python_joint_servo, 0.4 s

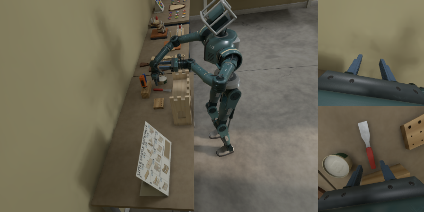R joints 77 30 -100 63 87 -71 60, 567 -224 99, 0 0 -100, 43 90 0, 50. L joints 105 59 -97 134 5 -60 94, 522 149 522, 97 -25 6, -25 -97 0, 50. Torso joints 495. Base. Camera 602 1486 1386, 0 -73 -68, -97 16 -17
right.servo_j([1.352, 0.523, -1.741, 1.097, 1.523, -1.235, 1.045])
right.gripper.move(0.050)
left.servo_j([1.833, 1.029, -1.699, 2.340, 0.082, -1.049, 1.635])
left.gripper.move(0.050)
torso.move(0.495)
base.move(0.000, 0.000, 0.000)

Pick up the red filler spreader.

right.servo_j([1.320, 0.503, -1.738, 1.055, 1.516, -1.212, 1.024])
left.servo_j([1.833, 1.029, -1.699, 2.339, 0.082, -1.048, 1.635])
